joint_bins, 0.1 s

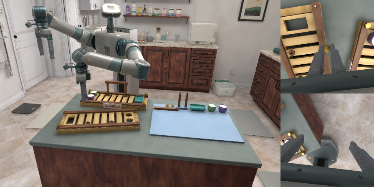R joints 119 12 -95 79 -62 96 -112, 603 1 318, 0 0 -100, 0 -100 0, 128. L joints 81 55 -70 104 89 -105 7, 582 354 115, -1 0 -100, -66 -75 1, 17. Torso joints 659. Base. Camera 1192 1304 636, -70 -59 -40, -66 75 2

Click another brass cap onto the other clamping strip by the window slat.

128 128 128 128 128 128 128 255 129 117 126 115 124 129 125 0 128 128 128 128
